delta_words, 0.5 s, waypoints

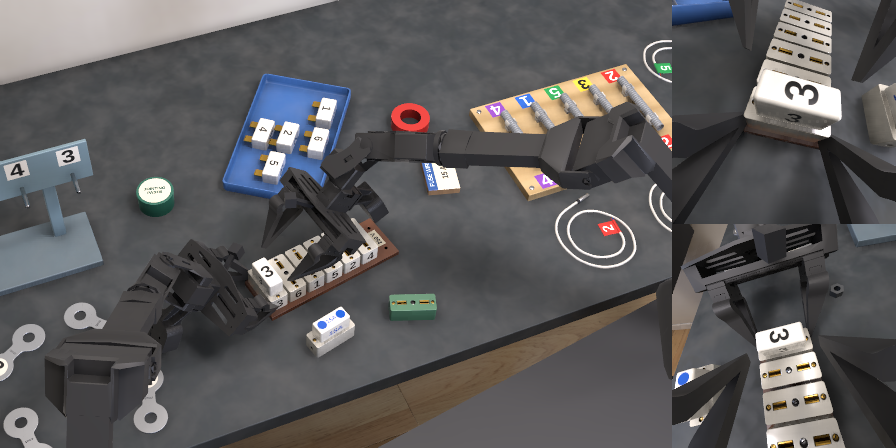R -37 1240 945, -57 73 -38, -56 -1 83, 66. L -72 1290 919, 58 72 39, 56 0 -83, 65. Camera 1309, 2 78 63, 100 -3 0

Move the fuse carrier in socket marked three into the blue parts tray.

R left 13 down 20 near 11 tipaway 0 L right 0 close 6
